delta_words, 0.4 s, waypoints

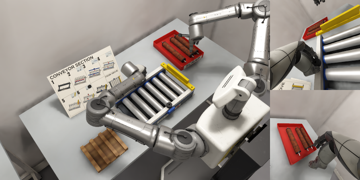R 328 1081 1100, 0 100 0, 35 0 94, 59, tips 12 13 134, 25 88 136, 7 88 136, -12 89 131. L 3 1190 925, 1 100 0, -44 1 -90, 27, tips 15 -29 134, 25 -72 135, 6 -72 135, -12 -68 131. Base. Camera 1303, -2 82 58, 100 3 0

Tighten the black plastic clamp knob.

R right 0 open 1t500500501i500500500m500500500r500500500 L away 1 cw 27 tipleft 1 close 16t501479494i498514497m500504499r500500500 B500500500
